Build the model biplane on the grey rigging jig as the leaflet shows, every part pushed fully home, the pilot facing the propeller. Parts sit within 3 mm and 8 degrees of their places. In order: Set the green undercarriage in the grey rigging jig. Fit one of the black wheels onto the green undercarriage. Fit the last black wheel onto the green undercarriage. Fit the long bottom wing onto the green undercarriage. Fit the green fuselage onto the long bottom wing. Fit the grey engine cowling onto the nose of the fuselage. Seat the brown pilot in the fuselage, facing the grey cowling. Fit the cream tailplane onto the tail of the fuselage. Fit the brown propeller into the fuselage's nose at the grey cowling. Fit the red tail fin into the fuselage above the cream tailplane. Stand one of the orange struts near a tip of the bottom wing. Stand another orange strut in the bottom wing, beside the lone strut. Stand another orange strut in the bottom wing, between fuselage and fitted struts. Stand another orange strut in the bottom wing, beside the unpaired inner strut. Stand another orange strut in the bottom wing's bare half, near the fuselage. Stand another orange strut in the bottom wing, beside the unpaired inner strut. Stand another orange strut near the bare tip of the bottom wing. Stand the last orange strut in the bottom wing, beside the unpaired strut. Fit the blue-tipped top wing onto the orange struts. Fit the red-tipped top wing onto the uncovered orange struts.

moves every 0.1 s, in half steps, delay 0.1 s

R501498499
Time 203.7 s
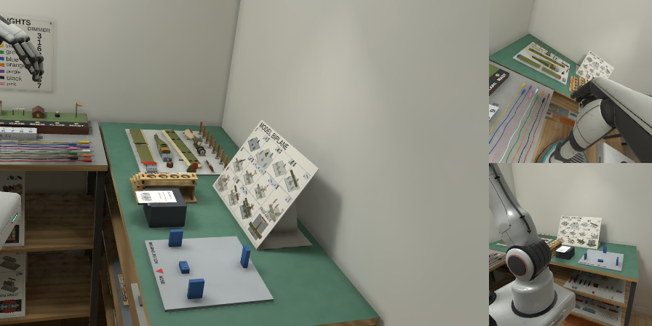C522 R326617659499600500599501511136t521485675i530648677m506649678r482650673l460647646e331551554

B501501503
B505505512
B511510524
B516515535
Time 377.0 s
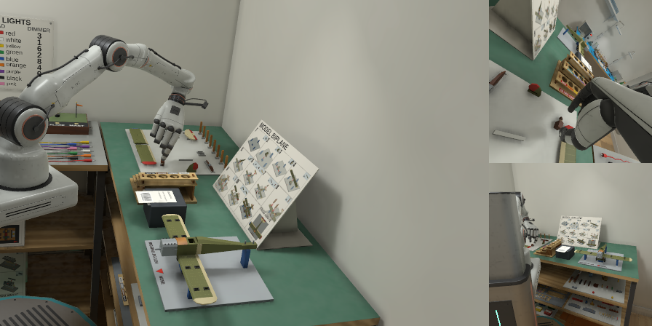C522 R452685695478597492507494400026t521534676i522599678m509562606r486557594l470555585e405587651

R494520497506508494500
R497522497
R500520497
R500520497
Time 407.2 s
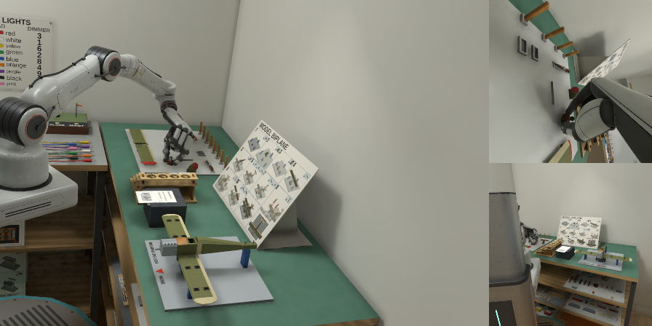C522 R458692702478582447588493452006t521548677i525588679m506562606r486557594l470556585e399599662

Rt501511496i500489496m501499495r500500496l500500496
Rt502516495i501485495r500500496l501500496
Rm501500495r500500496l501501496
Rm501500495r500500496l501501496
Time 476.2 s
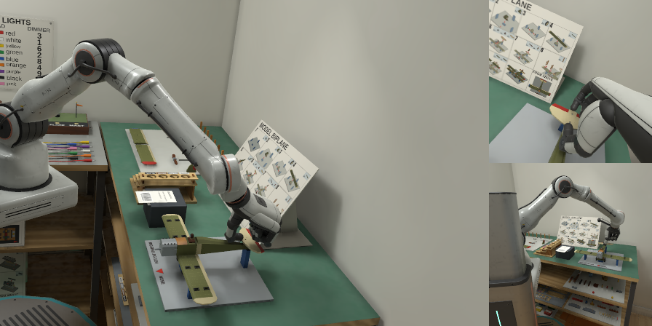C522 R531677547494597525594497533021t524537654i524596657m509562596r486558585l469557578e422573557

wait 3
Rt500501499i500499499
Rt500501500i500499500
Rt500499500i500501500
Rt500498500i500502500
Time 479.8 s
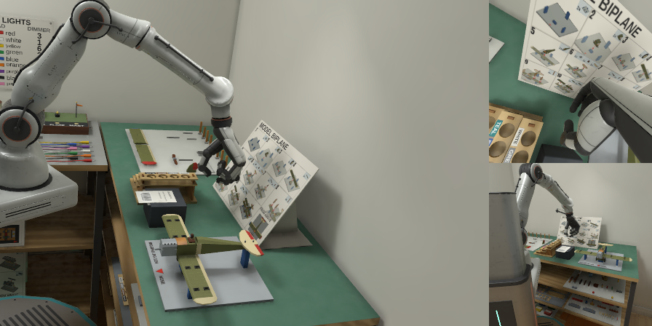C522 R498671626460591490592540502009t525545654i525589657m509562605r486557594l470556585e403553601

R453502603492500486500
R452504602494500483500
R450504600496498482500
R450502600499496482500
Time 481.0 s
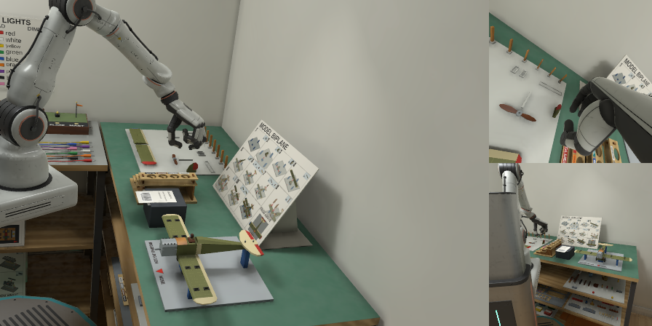C522 R469675692500600493599501513009t525545654i525589657m509562605r486557594l470556585e385552619

R472546557514492492500
R482560535510496493500
R490560518
R496552504504498499500
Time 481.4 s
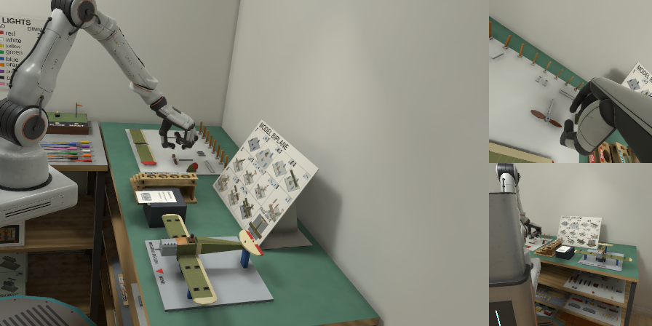C522 R464686704507600500598493517009t525545654i525589657m509562605r486557594l470556585e387556627

R500532500
R501514496
hold
hold
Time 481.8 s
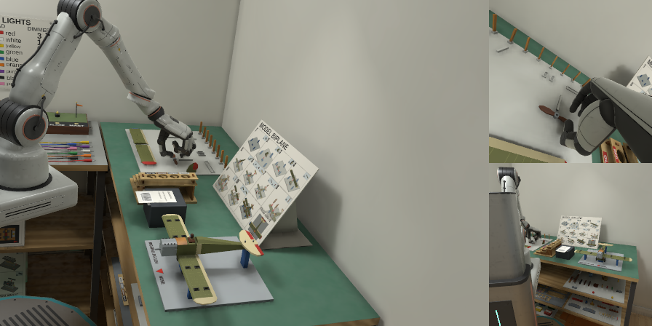C522 R463692704507600502598493518009t525545654i525589657m509562605r486557594l470556585e388557629

hold
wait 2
R500498494
hold
hold
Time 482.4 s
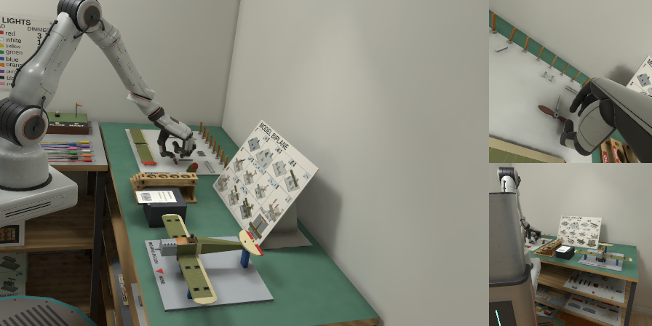C522 R464692704507600502598493518009t525545654i525589657m509562605r486557594l470556585e388557629

hold
R500508497494502497500
R500520497492504494500
R499526499
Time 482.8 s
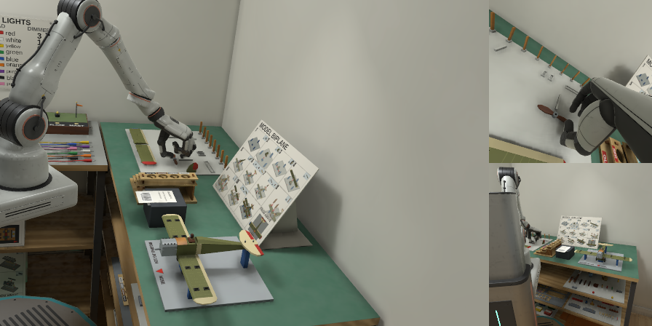C522 R464693703509600499598492517009t525545654i525589657m509562605r486557594l470556585e389559632

R499524499499502499500
R500514497
R500502497500500500500
R500498497
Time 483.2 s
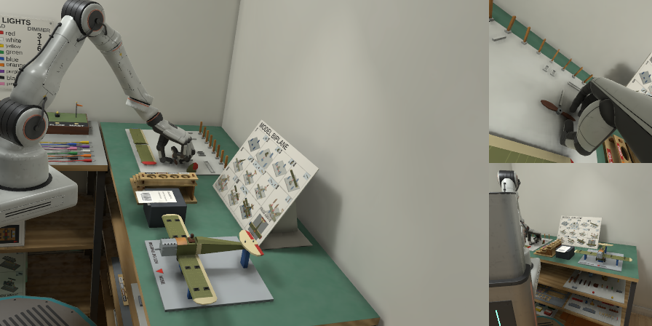C522 R464698703510599497598491516009t525545654i525589657m509562605r486557594l470556585e390561634

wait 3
R499500499
R499502499
hold
R501502499
Rt500502501i500497500
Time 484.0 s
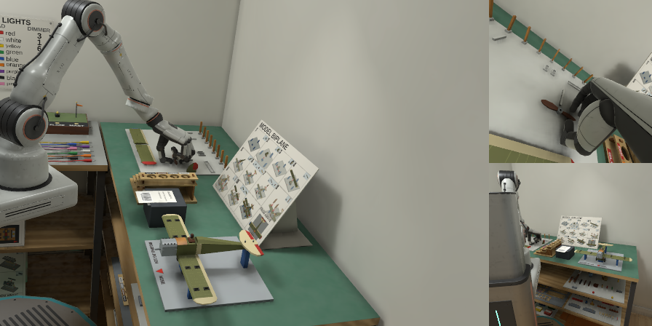C522 R464698703510600497598491516009t524545654i525589657m509562605r486557594l470556585e390561634

R500500497t500504501i500495500
Ri500495500
Rt500503500i500495500
Rt500502500i501495500
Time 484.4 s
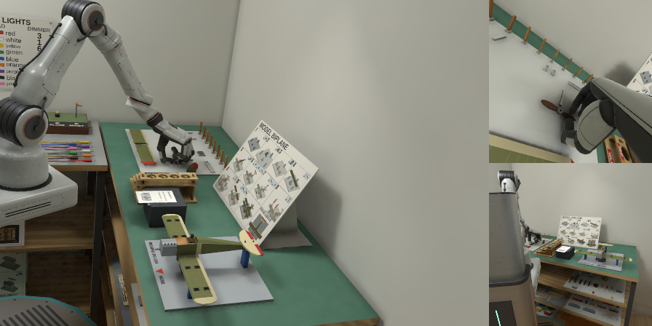C522 R464698703509600497598491516003t524549654i525584657m509561605r486557594l470556585e390561634

Rt500502501i501495500
Rt500503501i501495500
Rt500503500i500495500
Rt500499500i500499500
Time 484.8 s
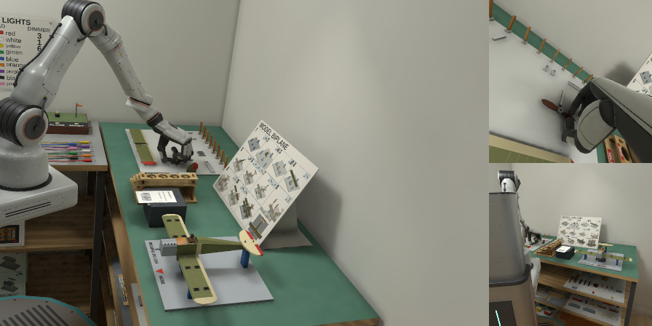C522 R464698703509600497598491516000t524551655i526579657m509561605r486557594l470556585e390561634

R500500497t501502498i501496497m500500499r500500499l500500499
Rt501503498m500500497r500500497l500500497
Rt500504498i500496498m500500496r500500496
Rt500504499m500500496l501501497
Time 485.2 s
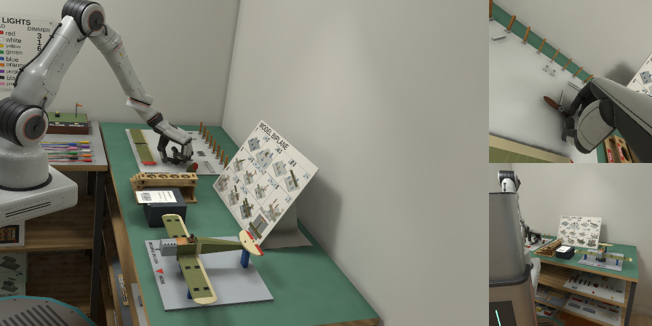C522 R464698703510600497598491516000t525552653i527578656m509562603r486557592l469556583e390561634

Ri501495498r499501497
Rt500504499m500500497l501501498
Ri501494497r500501498l500500498
R499500499
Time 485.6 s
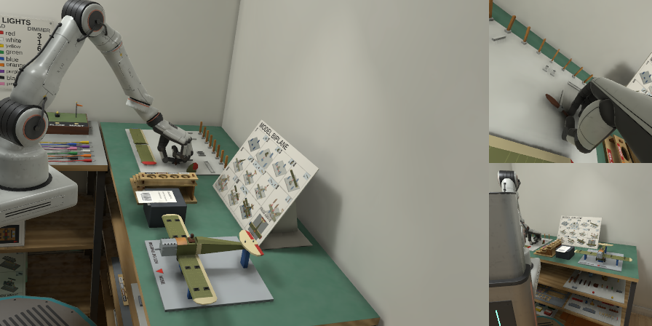C522 R464698703510599497598491516000t525554653i527578657m509562599r486558588l470557580e390561634

Rt500505499i501492496m500501498r500501498l500500498
hold
hold
R496500496t501506498i502490494m500500498r500500498l501501499
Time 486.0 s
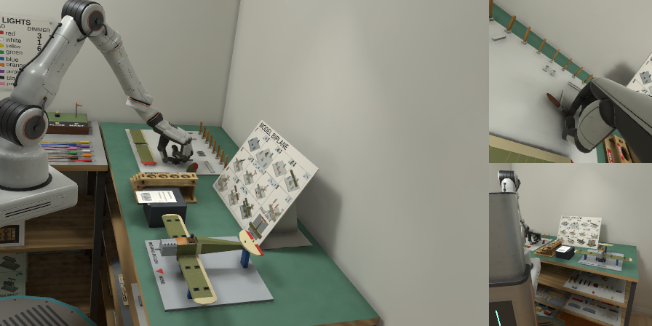C522 R464698703510599497598491516000t525554653i526578657m509563597r486559586l469557578e390561634

R492500494
R489500494t500507498i502489494m500500498r500501498l501500499
R489500494
R493500496t500507498i502487493m500500498r499501498l500500499
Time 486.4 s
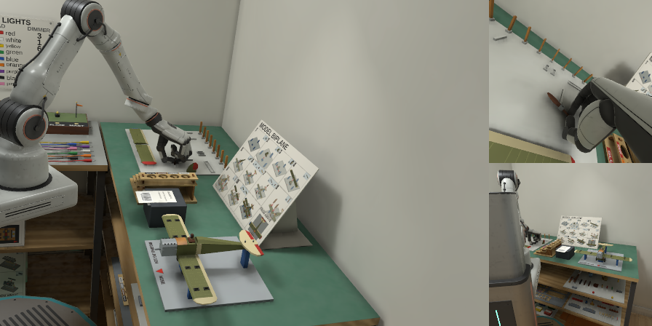C522 R462698703510599497598491516000t525555652i526578657m509563594r486559584l470558576e389560633

hold
Rt501508497i503486491m500500498r500501498l500501498
hold
Rt501509497i503485490m500501498r500501498
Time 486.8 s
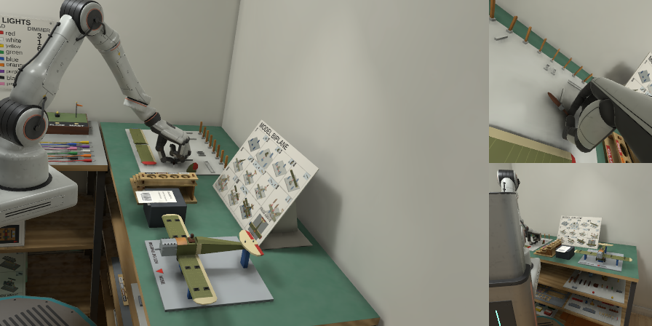C522 R462698703510599497598491516000t525555652i526578658m509563592r486560582l469558575e389560633

hold
Rt501510496i504484489l500500499
hold
hold
R497496497t501511496i504483488m500500498r500501498l501501499
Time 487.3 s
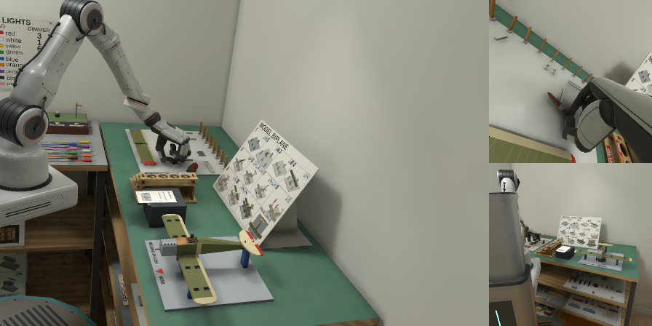C522 R462698703510599497598491516000t525556652i526578658m509564591r486561581l469559573e389560633

R497492497
R499490499
R500490500
hold
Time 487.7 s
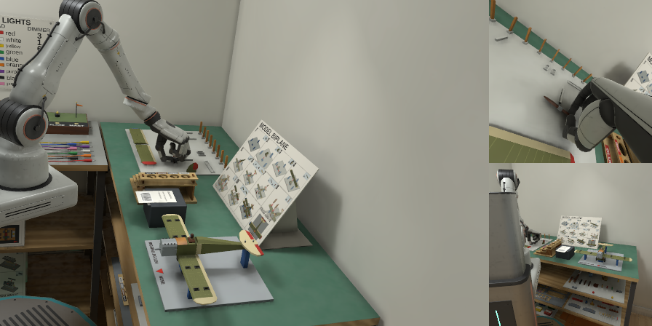C522 R461696702510600497598491516000t525557651i526577657m509564589r486561579l469560572e388559633

hold
R500498497t501508498i504483488
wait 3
R501490496
R503482492
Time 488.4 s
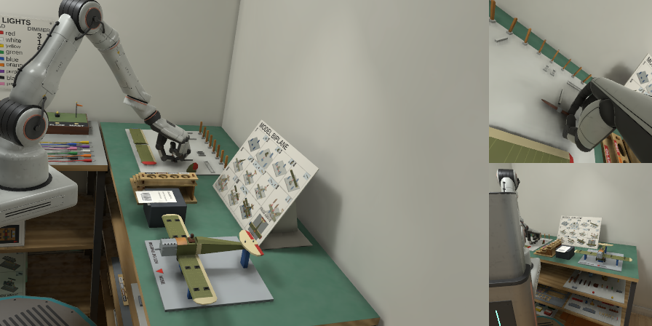C522 R462696702510600497598491516000t525557652i526577657m509564589r486561579l469560572e388559632

R501478490
R501480490
R503480492t501508499i504482487
R503484492
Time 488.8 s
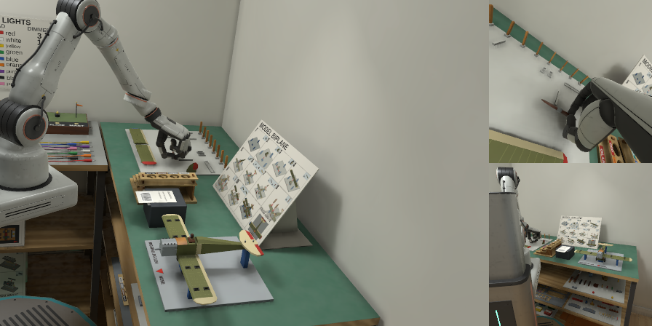C522 R462692701510599497598491516000t525557652i526577657m509564589r486561579l469560572e387557629

R501488493
hold
hold
hold
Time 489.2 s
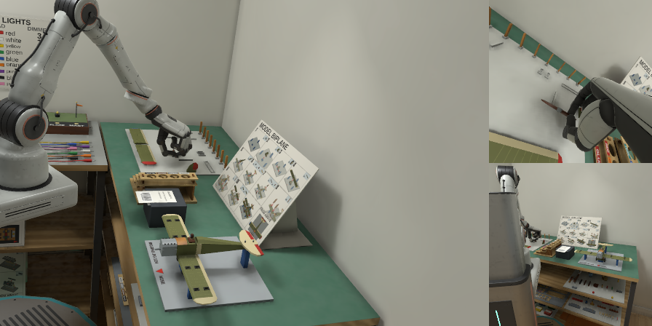C522 R462690700510600497598491516000t525557652i527576657m509564589r486561579l469560572e387556628

R499476499
R499448499
R500420497
R500402497
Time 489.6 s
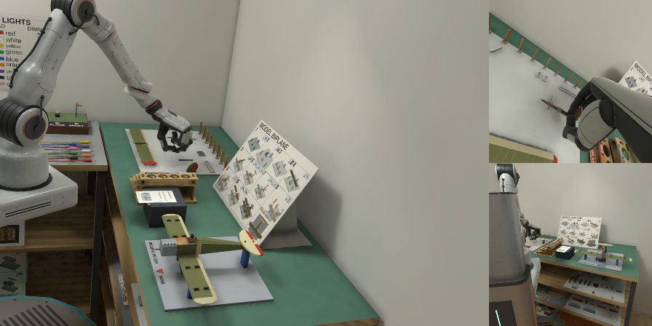C522 R462680700510599498598491516000t525557652i527576657m509564589r486561579l469560572e384553623

R500394494t500507499i504482486
R501392487
R503402463499500504500
R503416438499498507500
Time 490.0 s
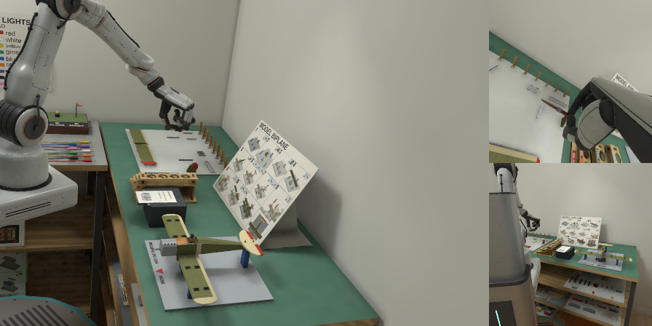C522 R463658697509600497598492516000t524557652i526576657m509564589r486561579l469560572e377547611

R504446414500498508500
R507472397499498510500
R506490390499498510500
R506496390499498510500
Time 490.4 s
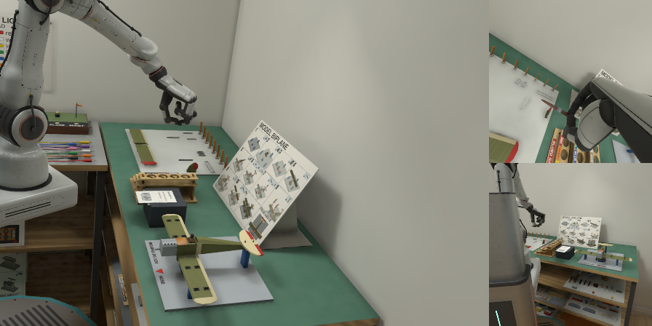C522 R463650676503600498598498518000t524557652i526576657m509564589r486561579l469560572e369543595

R506500387499498510500
R506500390499498510500t500506500i504482485
R504498388499498510500
R506498387499498510500
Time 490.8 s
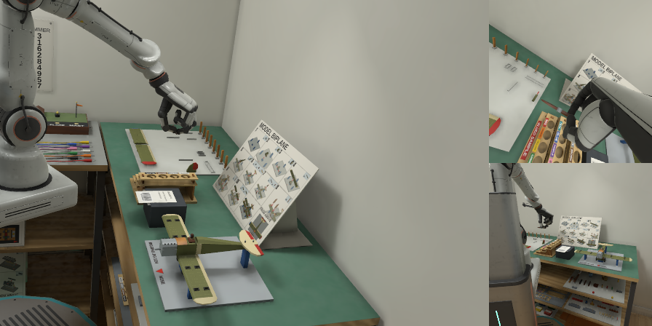C522 R464650652495600498598505520000t525557652i527576657m509564589r486561579l469560572e360542586

R506498390499498510500
R506500390499498510500
R506500390497498508500
R504500388496498510500
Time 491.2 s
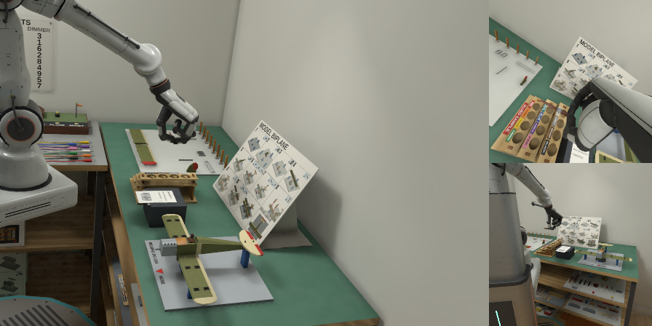C522 R465650628488599499597512522000t525558652i527576657m509564589r486561579l469560572e352543584

R504500391496498510500
R506500390497498511500
R506500393497498511500i503481484
R506500390496498510500
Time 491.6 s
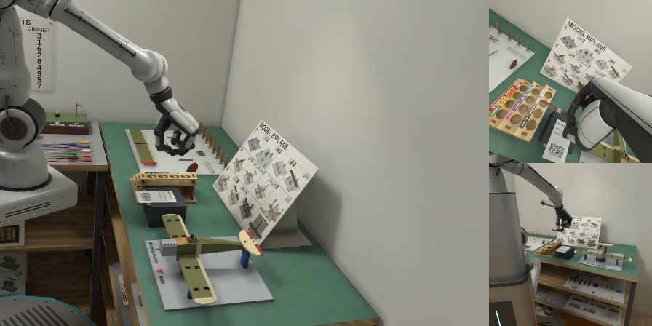C522 R466650604481598499595519524000t525557652i527576657m509564589r486561579l469560572e352543587

R506502390496498510500
R506502390497498511500
R504502391497496511500
R504500391497496511500
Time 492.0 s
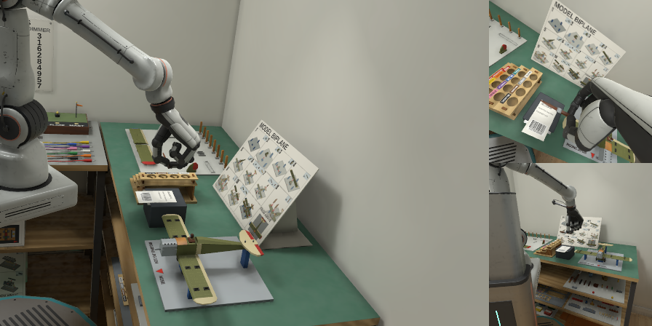C522 R467650580475597499593525526000t524557652i527576657m509564589r486561579l469560572e360542588

R504500391497498511500
R506502393497498511500
R504502391497496511500
R504502391496496513500
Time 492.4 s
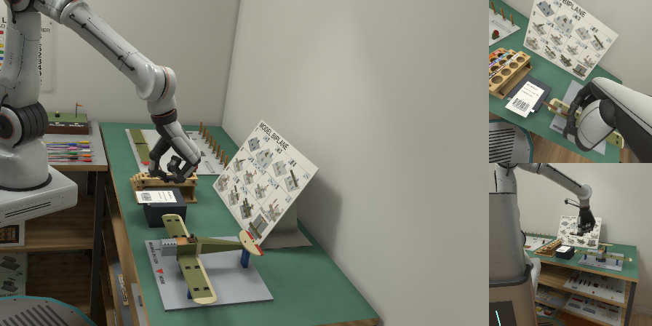C522 R468650556468595499591531528000t524557652i527576657m509564589r486561579l469560572e372543583

R504500391496498513500
R506502393497498511500
R504506394499496510500
R504512402499496510500
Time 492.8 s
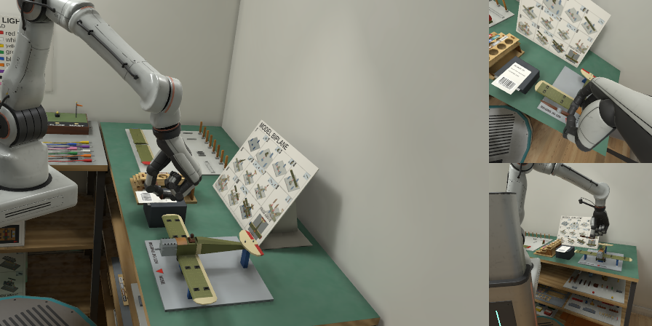C522 R469651532461592498588538530000t524557652i527576657m509564589r486561579l469560572e384546572

R504524417497498508500
R503540432496498507500
R501550456
R500552475497500503500
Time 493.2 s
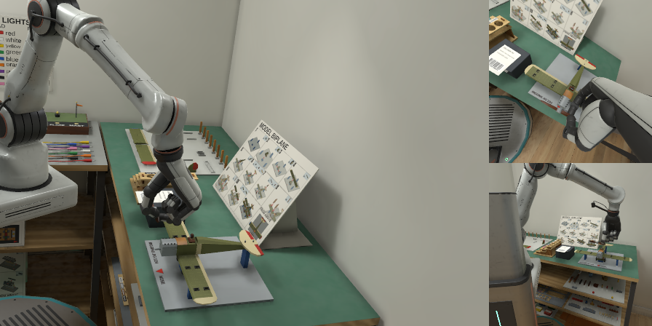C522 R470658517457590497585542531000t524557652i527576657m509564589r486561579l469560572e393552563

R499550487
R499548496
R500544500
R500540503
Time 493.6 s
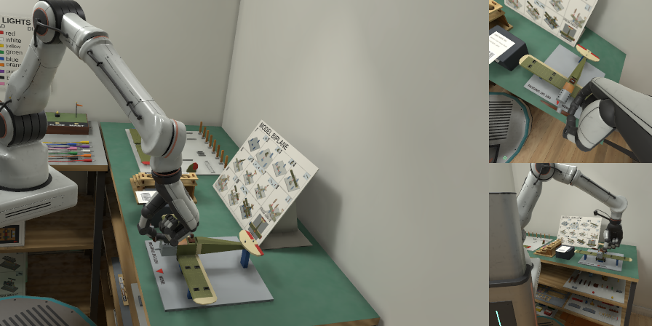C522 R470669515455589497585543530000t524557652i527576657m509564589r486561579l469560572e397554559

R500538503t501506500
R500538503
R500536503
R499532501
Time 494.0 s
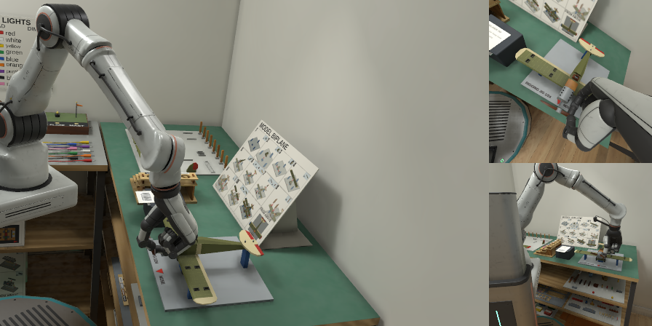C522 R470678515455589497585543530000t525557652i527576657m509564589r486561579l469560572e400556557

R499518501
R499504501
hold
hold
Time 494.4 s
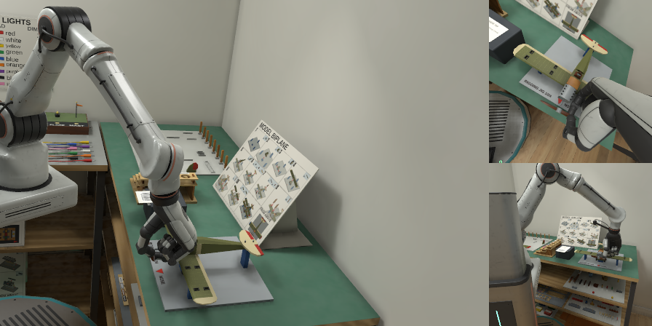C522 R470680515456590496585543530000t525557652i527576657m509564589r486561579l469560572e401557557

hold
hold
R499498504
R499498504500498500500
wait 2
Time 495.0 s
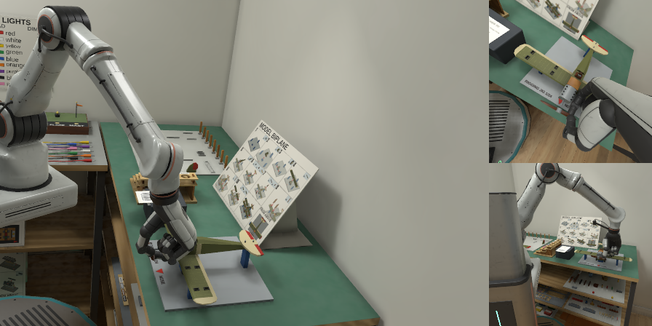C522 R470680515456590496585543531000t525557652i527576657m509564589r486561579l469560572e400557557

R500502503501502499500
R503506506501504499500
R504508504501506499500
R504506504501504499500
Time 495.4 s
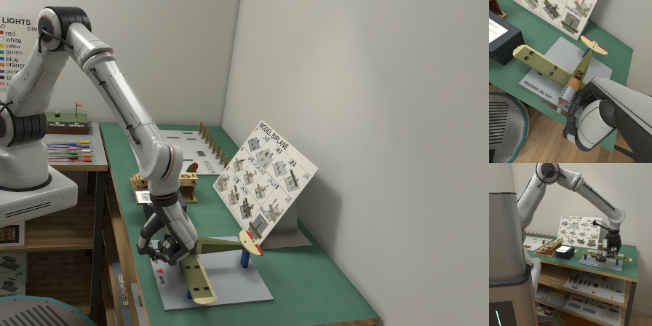C522 R470682516456590498586542529000t525557652i527576657m509564589r486561579l469560572e401557557

R501502501501502499500
hold
R500498503
R503500503
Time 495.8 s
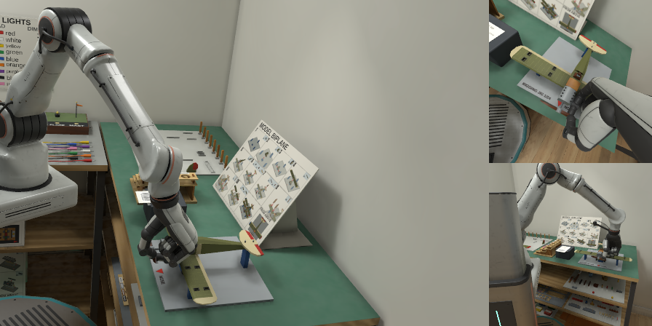C522 R471682516457590499586542528000t525557652i527576657m509564589r486561579l469560572e401557556

R504500504
R503498503
hold
hold
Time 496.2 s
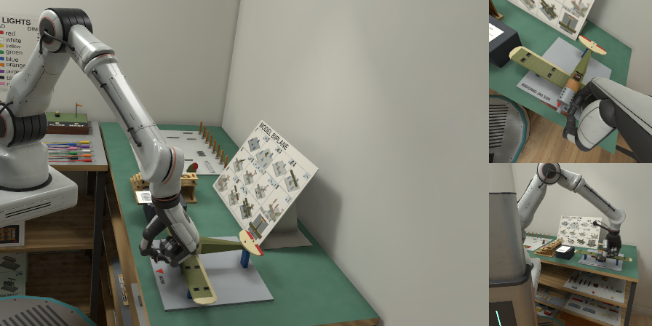C522 R472682516457590499586542528000t525557652i527576657m509564589r486561579l469560572e402558556

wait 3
R500498503
R503498503
hold
hold
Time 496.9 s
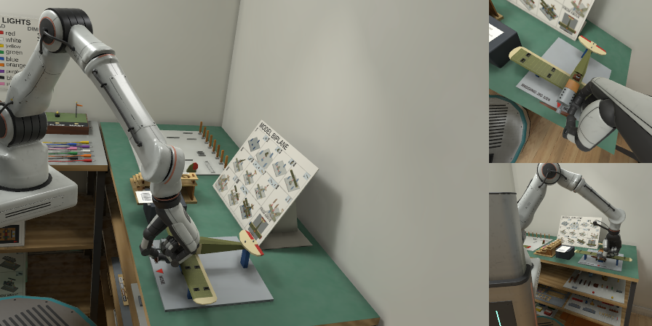C522 R472682516457590499586542528000t525557652i527576657m509564589r486561579l469560572e402558556

hold
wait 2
R504498504
R511498506
R513498507
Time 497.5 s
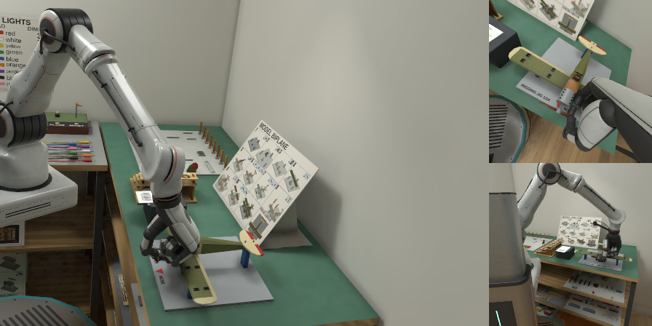C522 R473682517457590499586542528000t525557652i527576657m509564589r486561579l469560572e402558556

R511498506
R507498504
hold
hold
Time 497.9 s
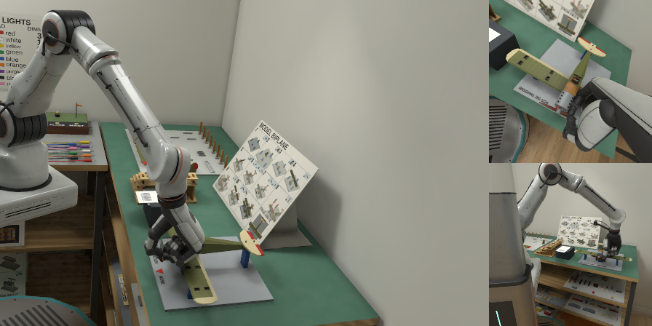C522 R475682517457590499586542529000t525557652i527576657m509564589r486561579l469560572e403559556

hold
hold
R503498503
hold
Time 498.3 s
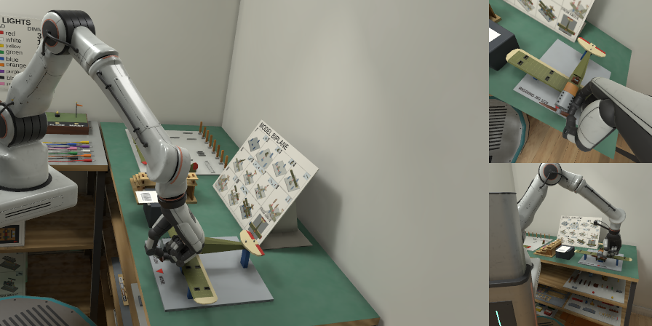C522 R475682517457590499586542529000t525557652i527576657m509564589r486561579l469560572e403559556

R503498503
hold
hold
hold
